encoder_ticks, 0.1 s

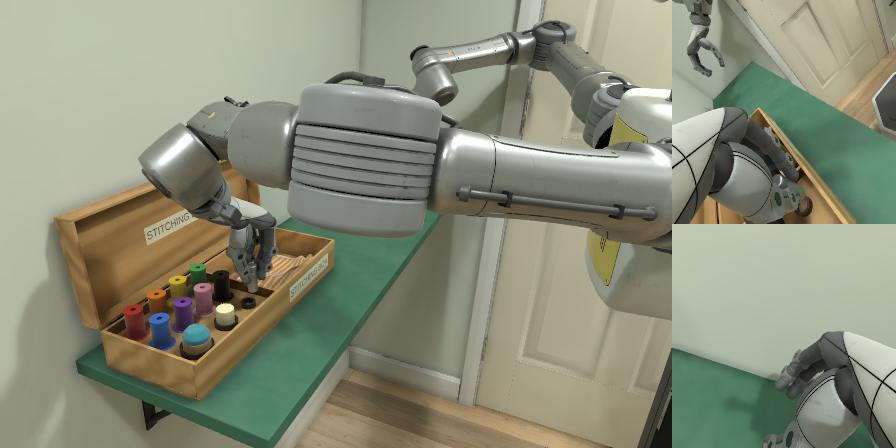R joints 90 94 -87 117 -118 57 -101, 592 -372 166, 18 8 -98, 92 -36 14, 47, tips 13 19 134, 25 82 136, 7 82 136, -12 83 132. L joints 89 62 -86 91 137 -63 -74, 638 193 116, 5 -5 -100, 28 96 -3, 8, tips 17 -39 134, 25 -62 135, 7 -65 135, -11 -59 132. Torso joints 622. Base. Camera 297 808 498, 29 -87 -39, -95 -32 3
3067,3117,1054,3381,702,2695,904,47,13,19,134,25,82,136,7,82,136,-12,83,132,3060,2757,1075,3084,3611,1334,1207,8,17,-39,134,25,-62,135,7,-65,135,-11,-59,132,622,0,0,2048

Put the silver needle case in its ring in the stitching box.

3068,3117,1054,3382,703,2695,903,47,14,19,134,25,82,136,7,82,136,-12,83,132,3049,2732,1077,3056,3602,1338,1198,0,16,-48,131,24,-57,133,7,-61,134,-11,-58,132,622,0,0,2048
